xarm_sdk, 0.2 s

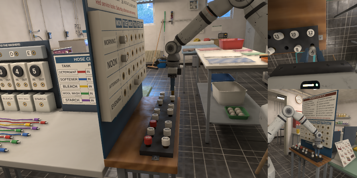R 592 -135 930, 3 -1 -100, 11 -99 1, 25. Camera 400 917 1249, 36 -89 -28, -93 -36 -7
arm.set_servo_cartesian([592.4, -135.1, 930.5, 179.3, -1.8, 6.5])
arm.set_gripper_position(196)

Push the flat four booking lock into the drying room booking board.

arm.set_servo_cartesian([587.9, -128.9, 959.0, 175.0, -10.8, 5.5])
arm.set_gripper_position(1)
